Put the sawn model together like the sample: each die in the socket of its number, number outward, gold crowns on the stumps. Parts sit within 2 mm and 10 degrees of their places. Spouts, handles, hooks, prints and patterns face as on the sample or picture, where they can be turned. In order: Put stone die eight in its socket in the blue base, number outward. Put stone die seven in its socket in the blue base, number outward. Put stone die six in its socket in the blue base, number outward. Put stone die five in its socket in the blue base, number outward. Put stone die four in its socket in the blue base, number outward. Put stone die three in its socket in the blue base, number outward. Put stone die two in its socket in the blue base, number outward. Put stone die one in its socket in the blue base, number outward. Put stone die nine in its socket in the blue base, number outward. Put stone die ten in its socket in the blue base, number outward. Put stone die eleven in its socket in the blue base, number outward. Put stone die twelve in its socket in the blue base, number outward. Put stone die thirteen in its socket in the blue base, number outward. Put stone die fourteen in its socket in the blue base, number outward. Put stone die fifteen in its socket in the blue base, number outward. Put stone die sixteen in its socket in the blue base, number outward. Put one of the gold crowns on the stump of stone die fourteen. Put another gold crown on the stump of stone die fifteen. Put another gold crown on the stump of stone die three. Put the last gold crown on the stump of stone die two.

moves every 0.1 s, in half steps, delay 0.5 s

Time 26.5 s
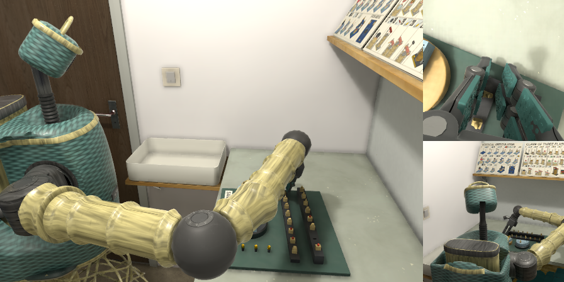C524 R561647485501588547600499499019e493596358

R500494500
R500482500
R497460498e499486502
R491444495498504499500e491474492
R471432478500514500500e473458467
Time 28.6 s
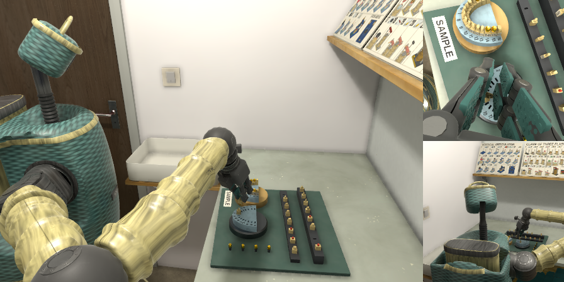C524 R521632451532588536576499435012e456580319

R502522501
R500512500
R498508499
R497508501
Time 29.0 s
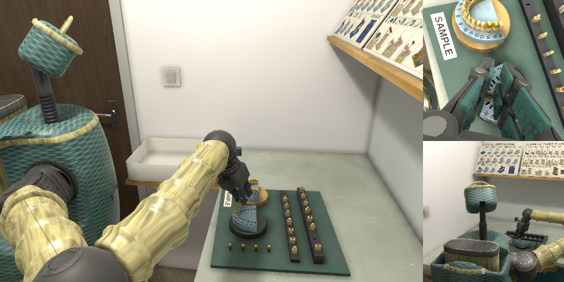C524 R521634451531588536577499436012e456580320

hold
hold
hold
R500510500
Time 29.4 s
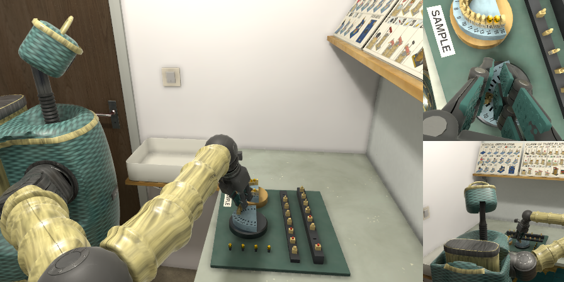C524 R521637451530589535577499436012e457581320

R500520500
R500516500
hold
R500506500
R500504500e503508502
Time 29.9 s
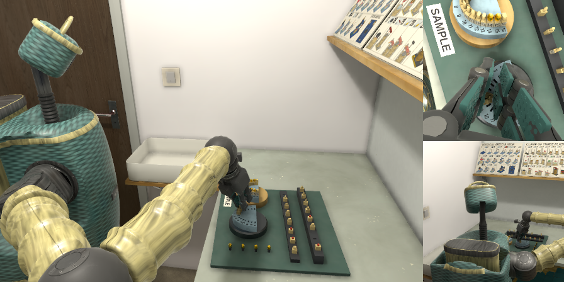C524 R521639451530589535577499436012e457581320

R500502500
hold
hold
R499502502499500502510
R499502502499500502507
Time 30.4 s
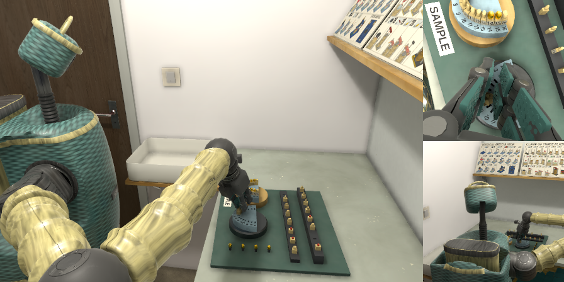C524 R521639451530589535577499436012e457582320

hold
hold
R500494500
R502486501
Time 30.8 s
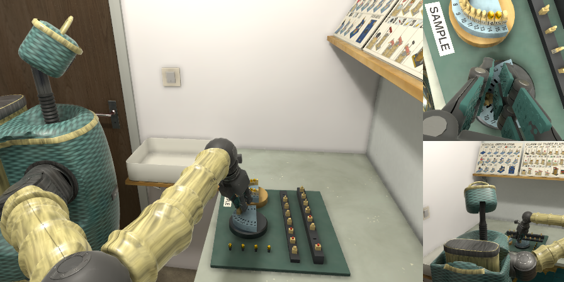C524 R521639451530589535577499436012e457582320

R502474501
R504464505
R527464517498496499500
R563474536500490500500e543490540
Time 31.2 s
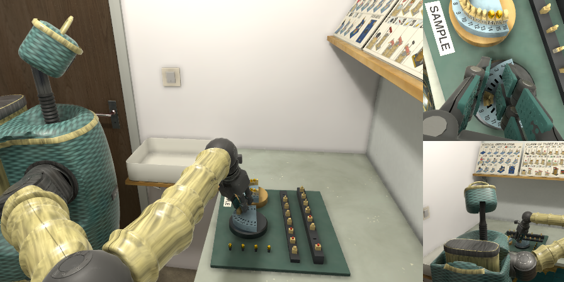C524 R521640451530589535577499436019e457582320

R591486555500482500500e564502556
R601496561501476498500e571510564
R599498560501470498500e572516567
R597498559503466499500e569522568
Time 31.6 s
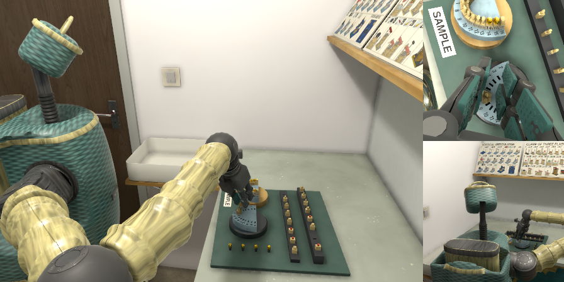C524 R522633452530589535577499436019e458578322

R600500559503464499500e569526575
R600502559501466498500e568528581
R597504559502470497500e564530583
R594512557502478497500e558528585
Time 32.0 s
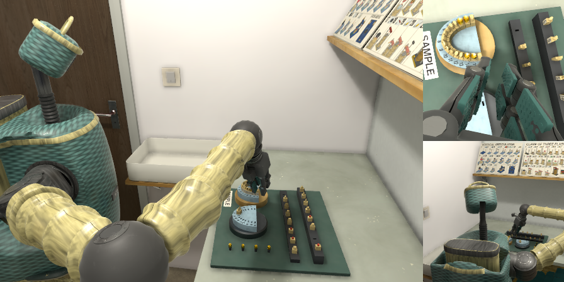C524 R541631463524589539586499449019e473580335

R576530544501486498500e544530566
R545550525501492498500e527532537
R520552510e512528512
R504540500e504520500
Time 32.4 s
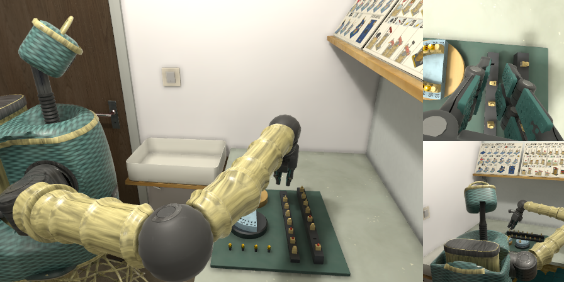C524 R562631475513589544596500472019e488585353

R500524500
hold
hold
hold
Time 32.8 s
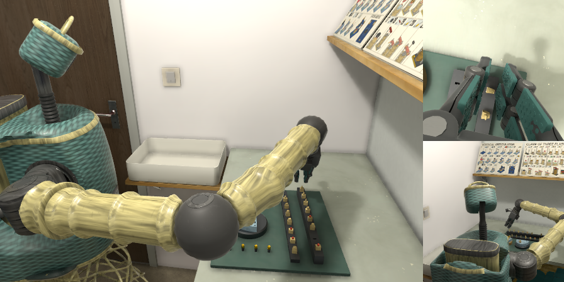C524 R576639483509588546598500482019e495592363

hold
R499502502500500500481
hold
hold
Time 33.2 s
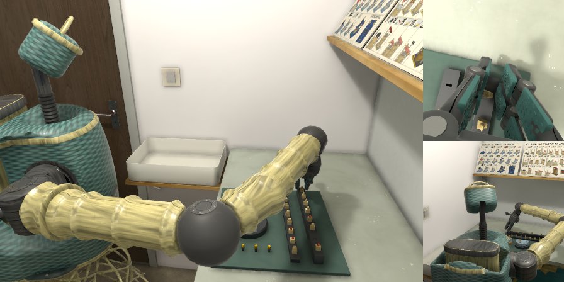C524 R576643483510588546598499482019e495593362

hold
hold
R500492500
R498482499
R498466499
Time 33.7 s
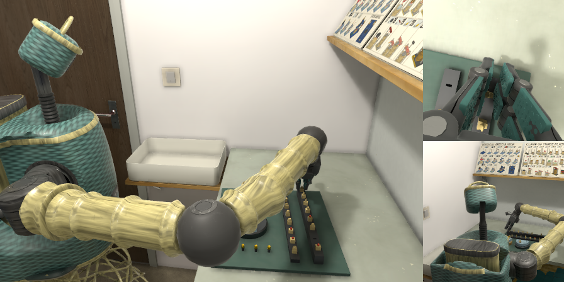C524 R576643483510588546598499482012e495593362

R490454497500502500500
R466444482500512500500e478468470
R439442465500522500500e460460443
R420460451500530500500e445460425
